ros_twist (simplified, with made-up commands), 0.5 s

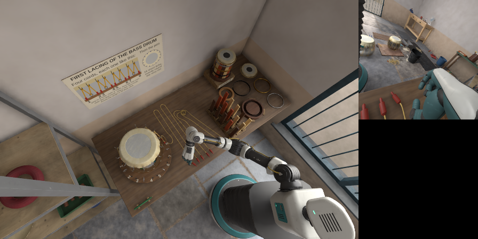R 509 -347 84, -7 22 -97, 32 93 19, 13, tips 17 27 106, 17 67 108, 6 43 74, -10 40 66, -21 39 60. Base. Camera 648 -116 1405, -5 -38 -92, -100 6 3

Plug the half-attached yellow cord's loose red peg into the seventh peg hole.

twist: {linear: {x: -0.046, y: 0.006, z: -0.019}, angular: {x: -0.02, y: 0.51, z: -0.46}}
gripper: {position: 0.013}
thumb: {thumb_x: 0.000, thumb_y: 0.000, thumb_z: 0.000}
index: {index_x: 0.000, index_y: 0.000, index_z: 0.000}
middle: {middle_x: 0.000, middle_y: 0.000, middle_z: 0.000}
ring: {ring_x: 0.000, ring_y: 0.000, ring_z: 0.000}
little: {little_x: 0.000, little_y: 0.000, little_z: 0.000}
cmd_vel: {linear: {x: 0.000, y: 0.000}, angular: {z: 0.000}}
